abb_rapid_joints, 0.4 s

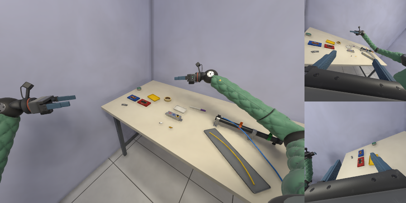R joints 40 64 -27 104 -64 41 -24, 835 -393 1064, 60 77 -20, 72 -64 -27, 89. L joints 24 38 1 119 -66 71 -23, 665 248 1076, 16 -98 -7, -95 -18 25, 110. Torso joints 574. Camera 147 -24 1353, 81 -21 -55, -25 -97 0
T_ROB_R: MoveAbsJ [40.2,64.1,-26.7,103.6,-64.2,40.8,-24.3], vmax, fine, tool0;
T_ROB_R: g_MoveTo 89.0;
T_ROB_L: MoveAbsJ [24.5,37.6,1.4,119.1,-66.0,70.8,-23.2], vmax, fine, tool0;
T_ROB_L: g_MoveTo 110.0;
Set_torso [573.8];

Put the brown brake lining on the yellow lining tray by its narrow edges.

T_ROB_R: MoveAbsJ [52.7,55.3,-38.4,98.1,-78.2,47.9,-18.7], vmax, fine, tool0;
T_ROB_R: g_MoveTo 75.1;
T_ROB_L: MoveAbsJ [24.5,37.7,1.5,119.3,-66.0,70.8,-23.0], vmax, fine, tool0;
